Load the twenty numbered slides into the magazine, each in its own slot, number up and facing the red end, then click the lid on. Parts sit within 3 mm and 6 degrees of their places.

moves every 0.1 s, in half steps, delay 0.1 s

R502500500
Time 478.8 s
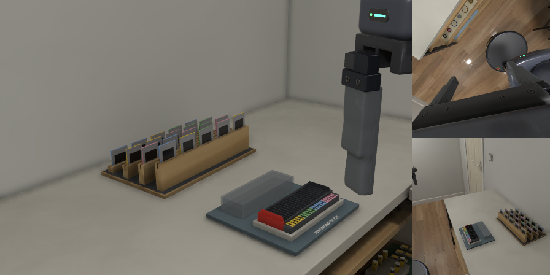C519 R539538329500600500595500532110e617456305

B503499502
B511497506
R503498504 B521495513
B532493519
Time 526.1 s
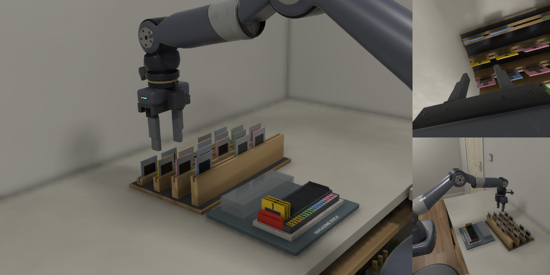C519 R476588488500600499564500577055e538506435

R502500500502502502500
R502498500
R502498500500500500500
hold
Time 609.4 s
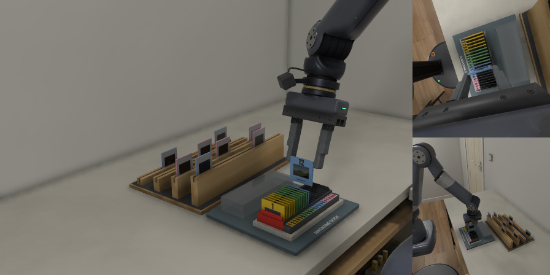C519 R544589457479595478428500569049e580467422

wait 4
R500500500
hold
hold
hold
R500514500500500502500
R500528500
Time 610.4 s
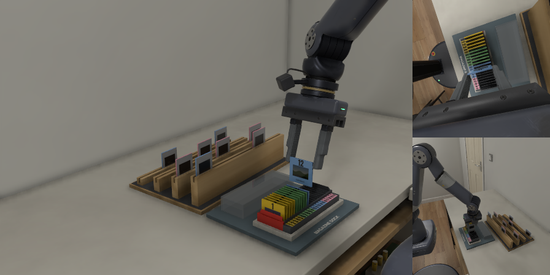C519 R543589457479595478427500569049e579468422

R500536500
R500538500
R500536500
R502532500
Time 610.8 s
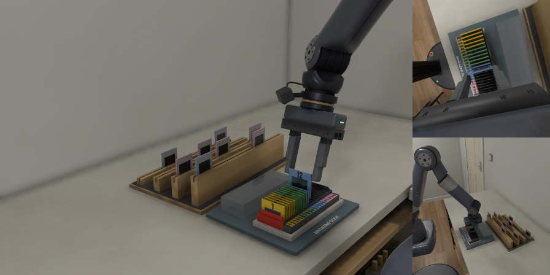C519 R543595457478595478427499569049e577471427

R500528500
R500524500
R500514500
hold
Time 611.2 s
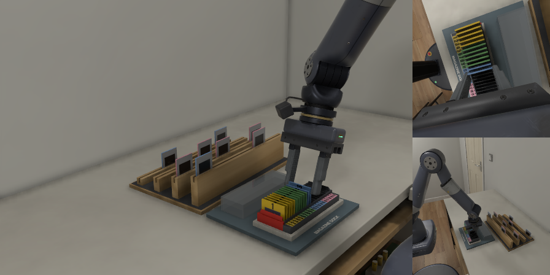C519 R543602457478595478427500569049e575474432

hold
R500500500502502500510
R500500500500502500507
R502500500500500500500
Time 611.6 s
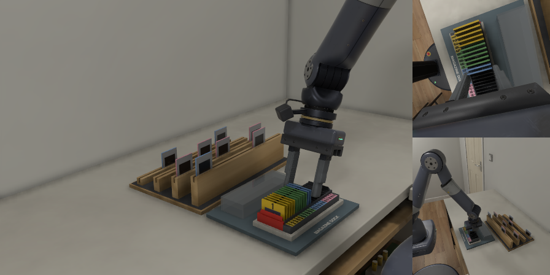C519 R543603457478595478428499569056e575475432

R502500500
R502490498
R502472498
R497450507500504502500
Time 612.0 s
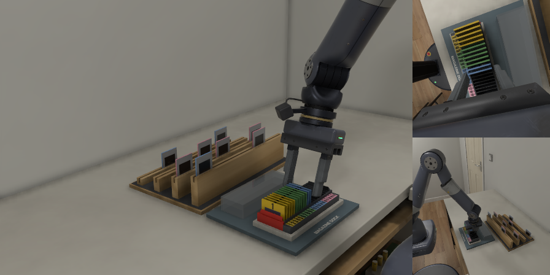C519 R543603457478595478428499569056e575474431

R492434522500510502500
R483434542498520502500
R475442563499530504500
R469456577499536506500
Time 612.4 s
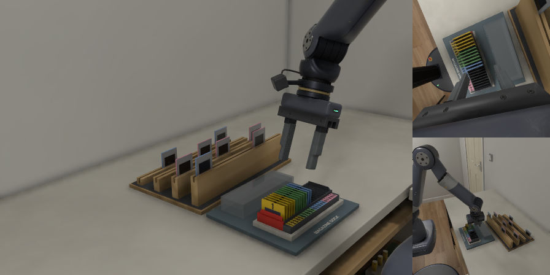C519 R541590462475595480434499575056e579469425

R467468579501540506500
R467478579501540504500
R467484579499538504500
R468488581499538506500
